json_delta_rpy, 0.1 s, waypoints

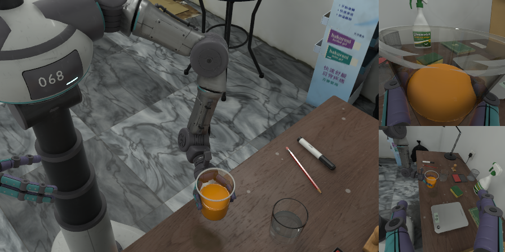R 315 -129 406, 29 84 -46, 95 -19 25, 83, tips 0 -50 96, 8 49 97, -8 49 97. L 377 182 114, 90 -41 -14, -41 -91 -3, 66, tips 0 40 98, 8 -39 99, -8 -35 97. Camera 722 -207 864, -53 47 -71, 66 75 0

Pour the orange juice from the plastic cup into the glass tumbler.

{"right": {"position": {"x": -0.4, "y": 0.0, "z": 0.3}}, "left": {"position": {"x": 6.0, "y": 37.8, "z": 9.8}, "rotation": {"roll": 3.4, "pitch": -1.6, "yaw": 12.8}, "grip": 0.61, "thumb": {"thumb_x": 0.0, "thumb_y": -12.5, "thumb_z": 1.7}, "index": {"index_x": 0.0, "index_y": 5.9, "index_z": 1.1}, "middle": {"middle_x": 0.0, "middle_y": 18.9, "middle_z": -1.4}}}
